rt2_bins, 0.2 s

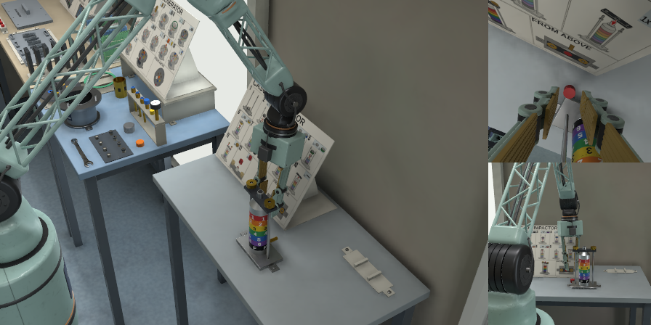R 692 -159 937, -16 -5 -99, 31 -95 -1, 36. Camera 6 -1200 2047, 40 68 -61, 86 -51 0

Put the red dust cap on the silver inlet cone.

0 125 127 115 129 127 126 203
